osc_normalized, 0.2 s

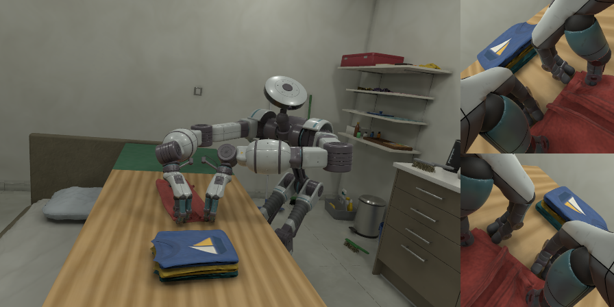R 974 110 22, 0 -2 -100, 29 96 -2, 28, tips 20 34 153, 30 82 154, 6 82 154. L 867 166 21, 2 -7 -100, -80 -60 2, 27, tips 22 -34 153, 29 -82 155, 6 -82 154. Base. Camera 1723 971 551, -74 -64 -22, -67 74 11

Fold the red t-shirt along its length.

[0.002, -0.003, -0.002, 0.000, 0.000, 0.000, 0.63, 0.000, 0.028, 0.000, 0.000, -0.017, 0.000, 0.000, -0.019, 0.004, 0.000, 0.000, 0.000, 0.000, 0.000, 0.000, 0.60, 0.000, -0.018, 0.002, 0.000, 0.032, -0.005, 0.000, 0.013, 0.005, 0.000, 0.000, 0.000]
